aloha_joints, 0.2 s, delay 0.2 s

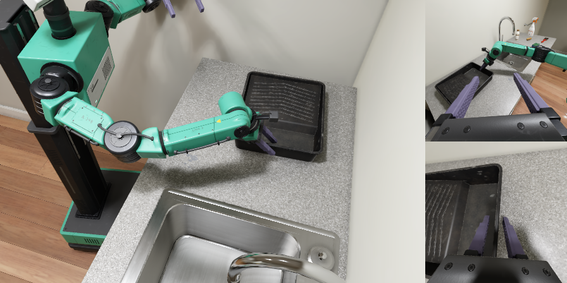R joints 79 32 -66 53 -111 63 31, 687 -155 964, 57 15 -81, -13 -95 -27, 30. L joints 63 63 -16 112 -67 76 -9, 400 101 1250, 45 -79 -41, -86 -51 4, 80. Torso joints 725. Camera 560 -836 1782, -5 64 -77, 100 9 1
[1.092, 1.097, -0.278, 1.947, -1.178, 1.320, -0.150, 1.00, 1.386, 0.550, -1.146, 0.924, -1.930, 1.102, 0.538, 0.38, 0.725]

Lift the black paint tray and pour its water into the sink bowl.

[1.092, 1.098, -0.278, 1.948, -1.177, 1.320, -0.150, 1.00, 1.372, 0.491, -1.153, 0.829, -1.946, 1.050, 0.510, 0.38, 0.725]
